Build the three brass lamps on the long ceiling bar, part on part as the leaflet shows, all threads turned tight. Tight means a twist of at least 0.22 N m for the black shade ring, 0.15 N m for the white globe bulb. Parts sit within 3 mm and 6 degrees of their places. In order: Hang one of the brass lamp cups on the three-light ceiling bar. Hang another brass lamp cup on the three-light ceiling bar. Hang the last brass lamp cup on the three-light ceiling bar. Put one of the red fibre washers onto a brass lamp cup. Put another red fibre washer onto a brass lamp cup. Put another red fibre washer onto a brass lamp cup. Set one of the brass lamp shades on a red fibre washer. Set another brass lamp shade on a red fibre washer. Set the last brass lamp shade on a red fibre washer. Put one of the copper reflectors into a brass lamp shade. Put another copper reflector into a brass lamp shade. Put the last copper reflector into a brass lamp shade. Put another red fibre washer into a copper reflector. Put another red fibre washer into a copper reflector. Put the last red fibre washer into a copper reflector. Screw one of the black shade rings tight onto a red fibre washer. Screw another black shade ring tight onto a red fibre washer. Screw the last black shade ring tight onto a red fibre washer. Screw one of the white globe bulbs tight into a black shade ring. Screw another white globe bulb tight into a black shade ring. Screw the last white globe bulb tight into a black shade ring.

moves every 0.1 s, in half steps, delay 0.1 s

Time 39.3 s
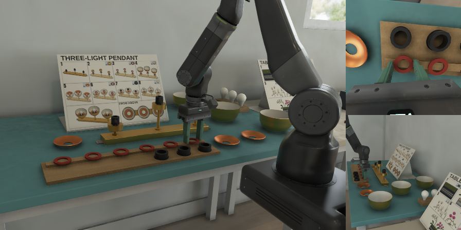C518 R518605503500600500421500439047e541462471

R500496500500500500497
R499482502
R495464504
R487440510
R476420519
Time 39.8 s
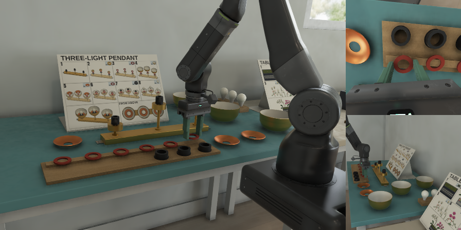C518 R517599503500600500421500439046e544460469

R463408530500500500497
R453406540
R446406545
R444410545
R437430550
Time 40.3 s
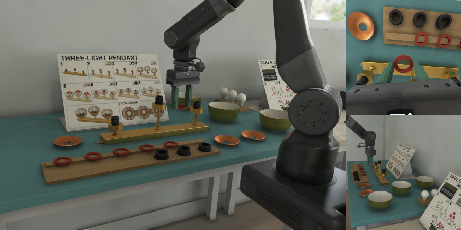C518 R505575512500600500421500439046e554455464

R432456554
R441486548
R455504536
R468512526
R476512519
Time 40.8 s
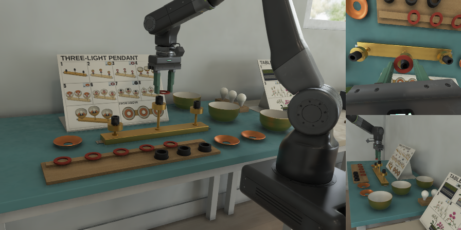C518 R490568524500600500421500439046e547459469

R487508510
hold
hold
hold
hold
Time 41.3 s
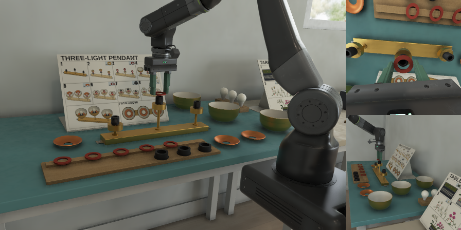C518 R487570526500600500421500439046e543461472

hold
R503498500
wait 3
R504502498
R504506498
R504512498
R503516500
R501520498
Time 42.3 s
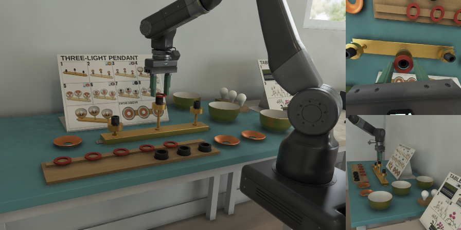C518 R488572526500600500421500439046e543461472

R501522498
R501522498
R503522500
R503514500
hold
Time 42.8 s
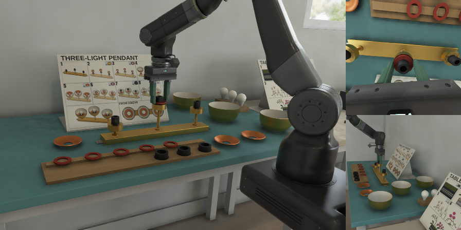C518 R488578526500600500421500439046e540463474

hold
R501498498500500500505
hold
hold
hold
R503494500
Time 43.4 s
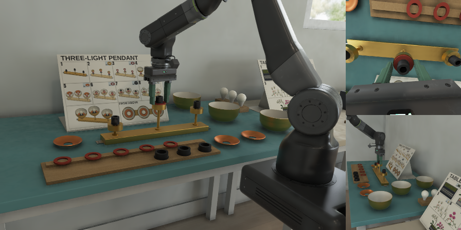C518 R488578526500600500421500439051e540464474

R503480500
R502462497
R500448483
R495448466500500500504
R490466437
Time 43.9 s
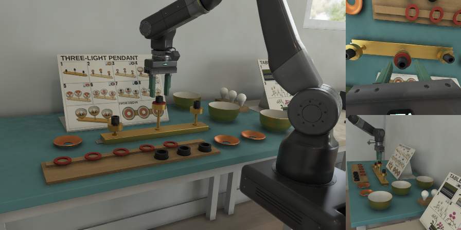C518 R487570524500600500421500439051e543461471

R486494415
R483530402
R483560402
R486582409
R487588418
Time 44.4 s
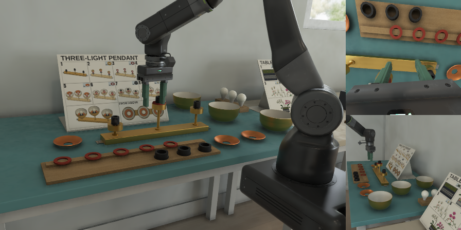C518 R483576501501600500421501439055e543458461

R488588426
R490580433
R494560448
R495538466
R498518483
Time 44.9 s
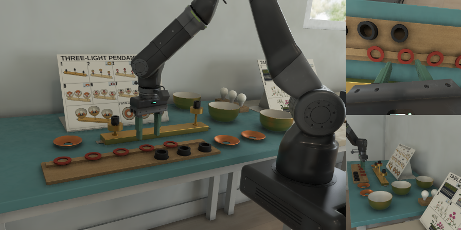C518 R481596484501600500421501439055e531465456

hold
hold
hold
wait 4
R502514501
R502528501
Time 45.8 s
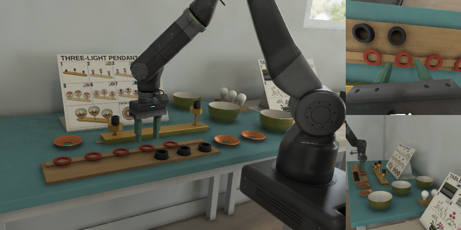C518 R480598483500600500421500439055e529466456

R500532500
R503524500500500500497
R503512500
hold
hold
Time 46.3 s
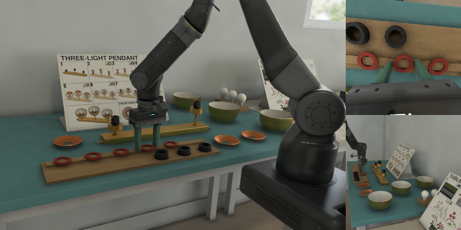C518 R480604483501600500421500439054e525469457

R500498500499500502497
hold
R503500500502500501497
hold
R503498500500500500497
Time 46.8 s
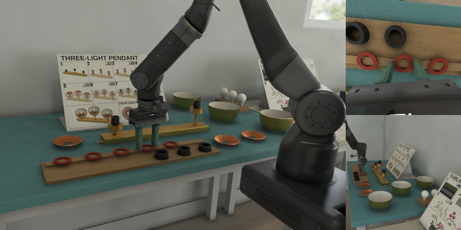C518 R480604483500600500421500439047e525469457

hold
R502496501500500500497
R499482502
R494464505500500500497
R478444519
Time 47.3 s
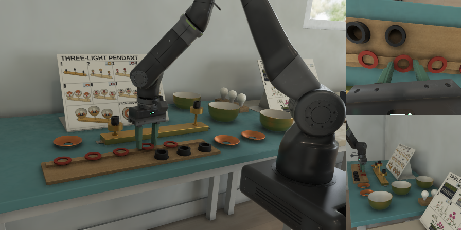C518 R480602483500600500421500439046e526468456

R462430534
R446428549
R433434560
R425448566
R426464565
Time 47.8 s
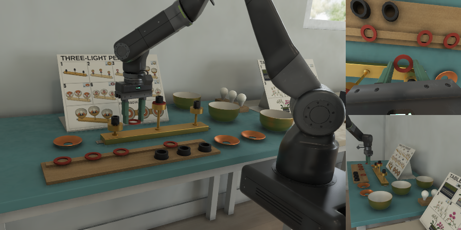C518 R466585494500600500421500439046e529466459

R440486553
R456502539
R468512529
R479512522
R489508512
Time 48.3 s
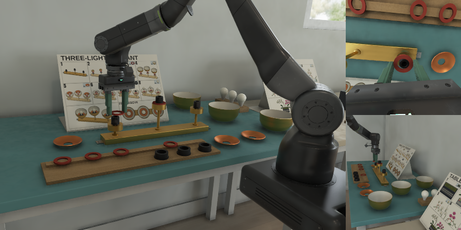C518 R452584506500600500421500439046e520475466

hold
hold
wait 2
R503500500
R503506500
R501510498
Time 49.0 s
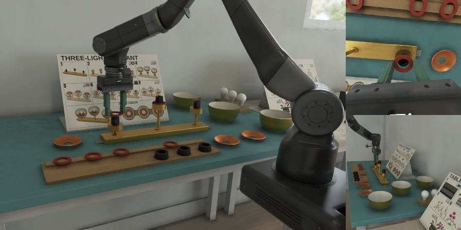C518 R451585507500600500421500439046e518477467

R501514498
R503518500
R503524500
R503526500
R503524500
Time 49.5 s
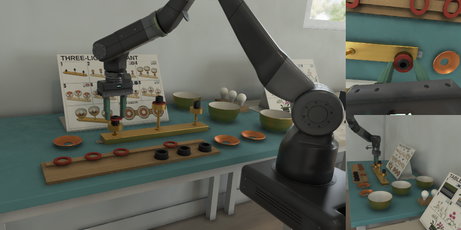C518 R451590507500600500421500439046e516479468

R503512500
hold
R501498498
hold
R503498500500500500506
R503498500
hold
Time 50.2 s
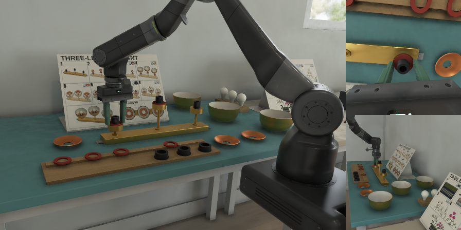C518 R451593507500600500421500439046e515480468

hold
hold
hold
R503494500
R503480500
R504464498
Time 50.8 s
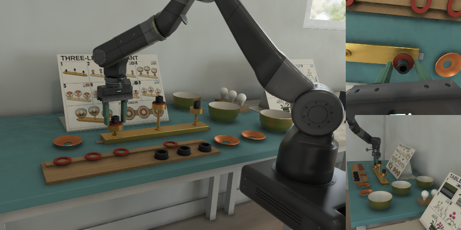C518 R451593507500600500421500439052e515480468

R514450495
R529446492500500500504
R555462484
R578486476
R596510469
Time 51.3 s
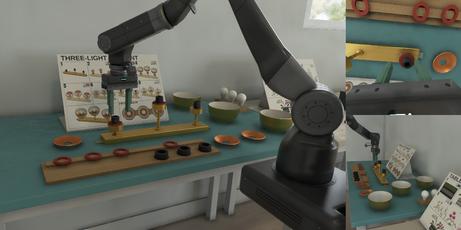C518 R455583506500600500421500439052e523472465

R606526465
R609538464
R607544468
R598546469
R588544473
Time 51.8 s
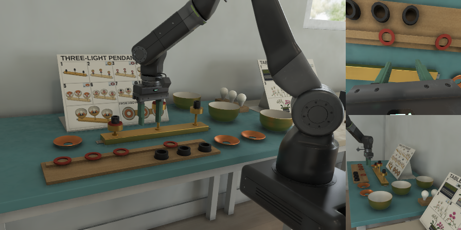C518 R484590497500600500421500439056e535463462

R567534480
R545522486
R523510492
hold
hold
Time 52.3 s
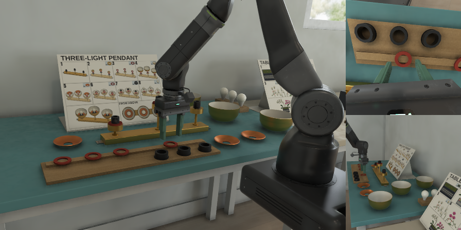C518 R499598493500600500421500439056e538461461

R501514498
R503528500
R502532501
R502524501500500500497
R501512498
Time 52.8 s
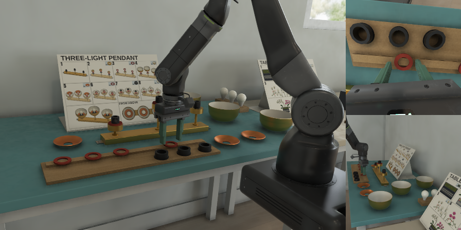C518 R499602493500600500421500439056e534464463

hold
hold
hold
R502500501500500500497
hold
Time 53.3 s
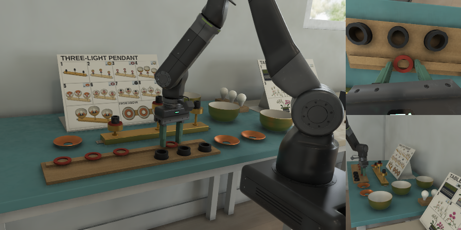C518 R499604493500600500421500439053e533465463

R503498500500500500497
hold
R503498500500500503497
hold
R501500498500500500497
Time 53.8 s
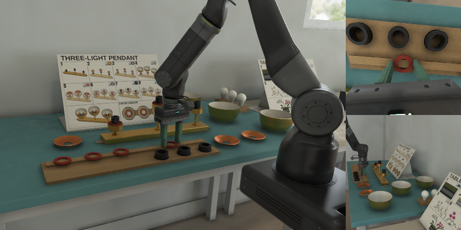C518 R499604493500600500421500439047e533465463

R500496500
R504480505
R508460513
R521442536
R533430562
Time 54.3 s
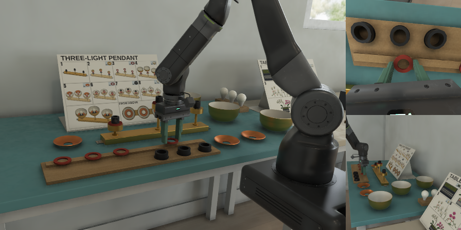C518 R499602493500600500421500439046e536462463

R544428585
R550432597
R550436603
R552438604
R554448605
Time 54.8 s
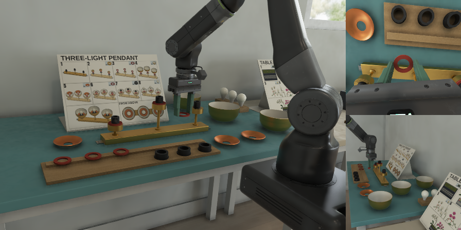C518 R510583516500600500421499439046e552456468

R553462602
R546484589
R536502569
R524512548
R518514533
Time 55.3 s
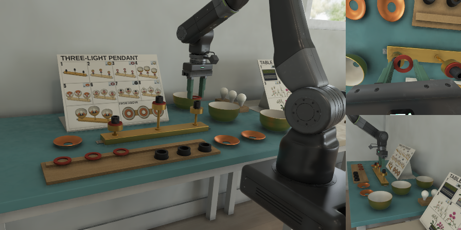C518 R522575541500600499421499439046e557458479

R510510517
hold
hold
hold
hold
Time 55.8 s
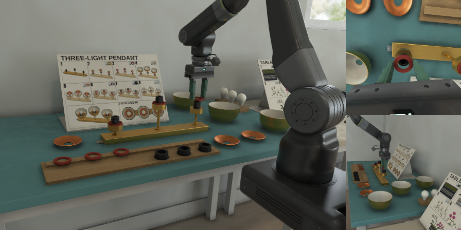C518 R524577546500600500421500439046e556459482

hold
hold
R501500496
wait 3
R501502498
R503504500
R503510500
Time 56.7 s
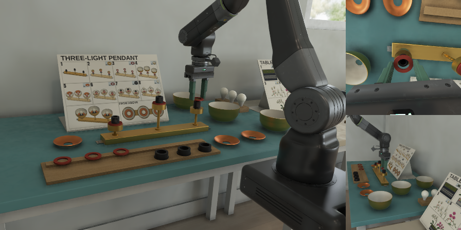C518 R524578545500600500421500439046e556459482

R501514498
R501520498
R501522498
R501526498
R501524498
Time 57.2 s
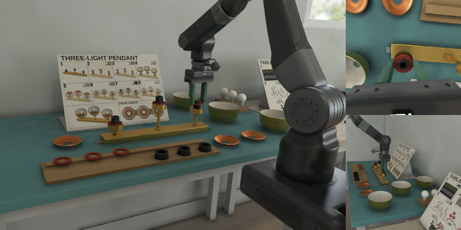C518 R524582545500600500421500439046e554461484

R501514498
hold
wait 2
R501498498500500500506
hold
hold
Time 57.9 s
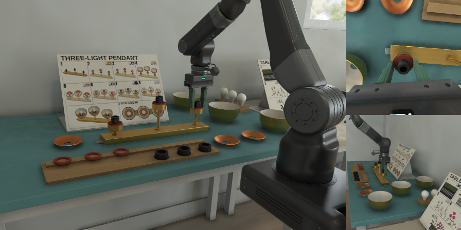C518 R524586545500600500421500439046e553462486

hold
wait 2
R501496498
R501480498
R506460499
R518446499
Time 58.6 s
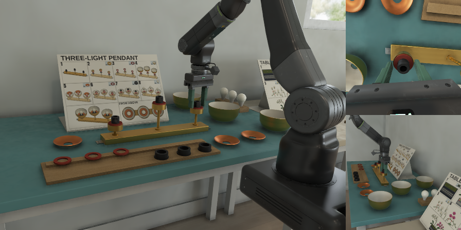C518 R524584545500600500421500439052e554462485

R537448500501500498497
R570466503502500497500
R598490503502500497500
R616508505504500495497
R624520505505500494497
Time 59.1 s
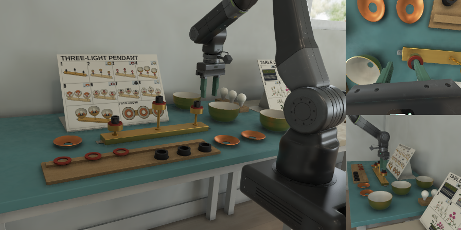C518 R538575546501600501421502439049e563456480

R624526505505500494497
R624528505504500495497
R625530504504500495497
R624530505505500494497
R616528505505500494497
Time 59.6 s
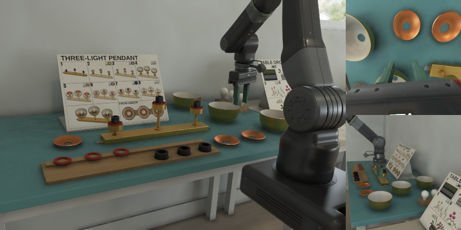C518 R567580549505600504421506439042e574455483

R604524505502500494497
R578518503502500494497
R552512501502500497497
R524504501502500497497
R508500499501500498497
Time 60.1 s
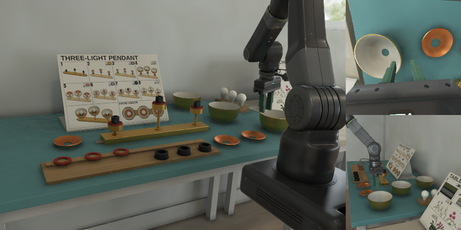C518 R594587550509599507422511439034e582457489

R498500499500500500497
R498500499500500500497
R498498499500500500497
R500498497500500500497
R501502498500500500494
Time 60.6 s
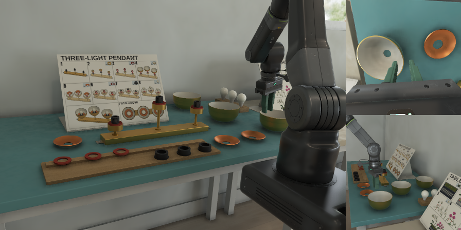C518 R595587550509599507422512439027e582457489

R503514500
R503528502
R503540502
R504542501
R503532500
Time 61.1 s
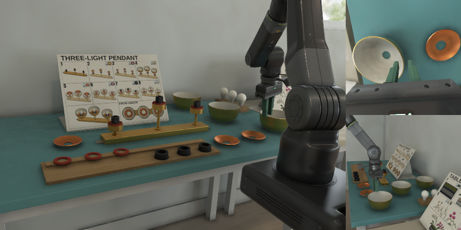C518 R596593551509599507422512439021e582460494

R501520498501500498493
hold
hold
R500498500
R500498500502500501495
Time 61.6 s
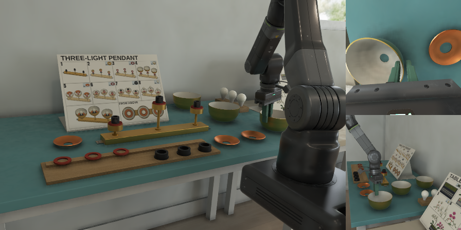C518 R596598551510599507422512439014e581462498

hold
R500498497500500500497
hold
R498492499500500500497
R497474498
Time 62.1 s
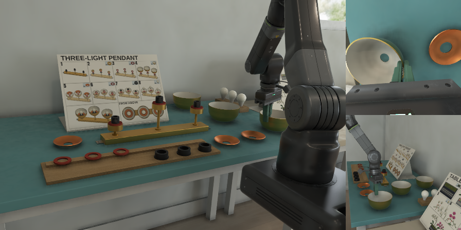C518 R596598551510599508422512439004e581462498

R488454496
R462438491500500500504
R431434488
R400440483
R383450480
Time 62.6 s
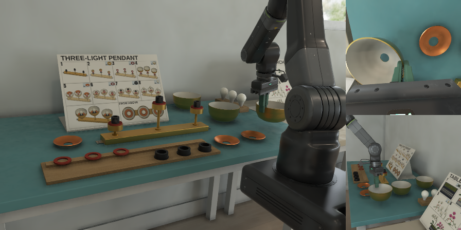C518 R588586550509599507422512439003e579456488

R377452478
R377454478
R375454476
R374454478
R376452479
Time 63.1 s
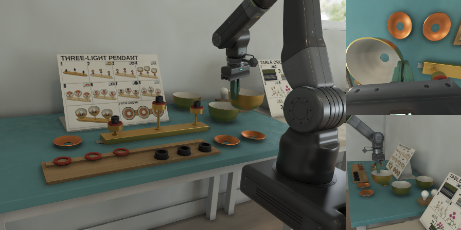C518 R556574544510599507422512439003e570453475

R376456479
R376464479
R383476480
R402490484
R425504486
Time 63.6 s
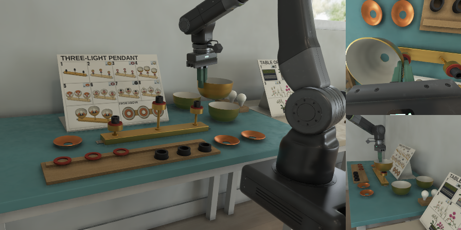C518 R527564538510599507422512439003e561454470

R447512490
R466514495
R485508496
hold
hold
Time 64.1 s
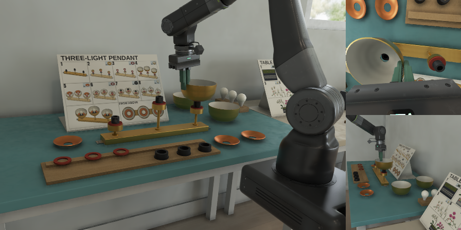C518 R511566535509599507422512439003e554457471

R503498500501500498500
hold
hold
R502500501
R503504502
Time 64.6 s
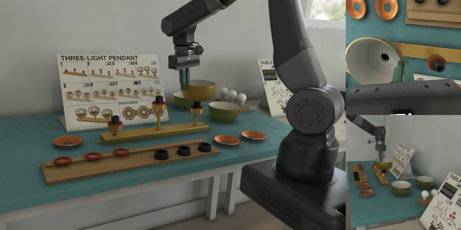C518 R511566535510599507422512439003e553457471

R503508502
R503512500
R501516498
R501518498
R503520500
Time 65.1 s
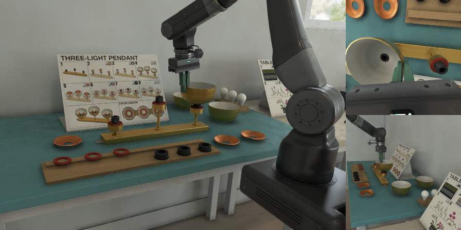C518 R511569536510599507422512439003e552458473

R503518500
R501510498
R501502498
hold
hold
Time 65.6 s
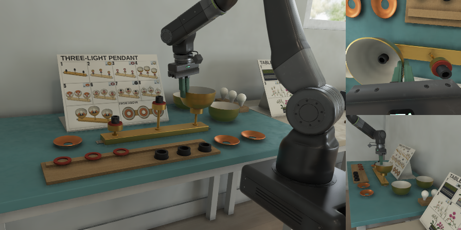C518 R511574536510599507422512439003e550459474

R503498500500500500512
hold
hold
R501498498
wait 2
R501488498
